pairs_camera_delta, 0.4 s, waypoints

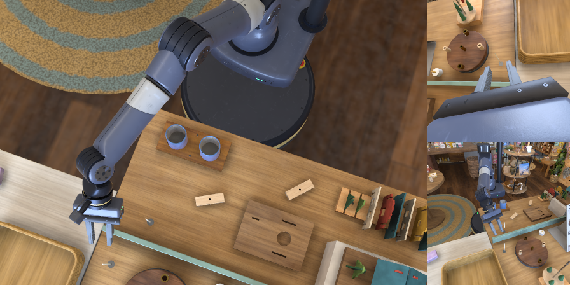R -282 240 1213, -7 85 53, -99 -10 3, 34. Base. Camera 1374, 0 -24 -97

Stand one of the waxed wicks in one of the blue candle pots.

position x=+0 y=+77 z=+42 rotation rx=-0.3 ry=-0.4 rz=+0.1
